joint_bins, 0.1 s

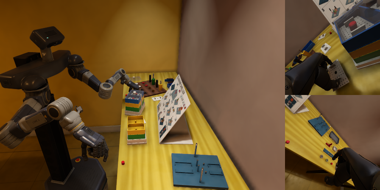R joints 70 87 -58 72 71 -81 -15, 546 -505 242, 3 -24 -97, 99 14 -1, 39, tips 15 9 124, 15 84 125, 6 43 74, -10 40 66, -22 39 60. L joints -19 72 92 103 -36 -82 -76, 473 403 38, 0 0 -100, -98 -18 0, 32, tips 15 -15 125, 15 -80 126, 6 -44 67, -10 -40 59, -21 -40 53. Torso joints 562. Base. Camera 847 -990 795, -19 87 -46, 98 20 -2

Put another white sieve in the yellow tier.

128 127 128 128 128 128 128 104 128 128 128 128 128 128 128 128 128 128 128 128 128 128 128 129 136 118 130 118 121 131 46 128 128 128 128 128 128 128 128 128 128 128 128 128 128 128 129 128 128 128
